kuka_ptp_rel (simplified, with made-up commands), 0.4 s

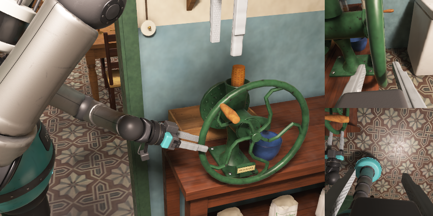R joints 143 6 -136 40 -31 111 -157, 441 -108 584, 0 0 -100, 0 -100 0, 80. L joints 31 39 -59 123 -12 -79 70, 485 116 208, 90 5 -44, 6 -100 -1, 46. Torso joints 330. Camera 195 -621 743, 21 86 -46, 97 -25 -3

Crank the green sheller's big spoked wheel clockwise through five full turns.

R: PTP_REL {A1 -0.20, A2 -0.28, A3 -0.01, A4 -0.89, A5 -0.03, A6 0.49, A7 -0.26}
L: PTP_REL {A1 -4.89, A2 -6.42, A3 -2.49, A4 -23.95, A5 -19.75, A6 19.54, A7 15.96}
SET_torso({t1 -1.5})
